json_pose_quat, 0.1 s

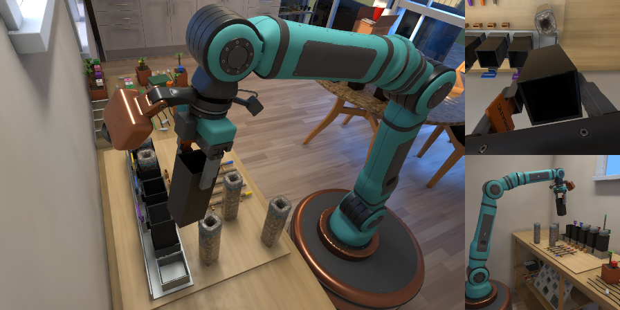R 723 275 1140, 19 8 -98, -54 84 -4, 78. Camera 696 626 1490, -9 -74 -67, -100 5 8
{"arm": {"position": [0.723, 0.275, 1.140], "rotation": [0.105, -0.282, 0.954, 0.009], "gripper": 0.078}}

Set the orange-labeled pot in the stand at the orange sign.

{"arm": {"position": [0.746, 0.292, 1.130], "rotation": [0.081, -0.496, 0.865, -0.008], "gripper": 0.075}}
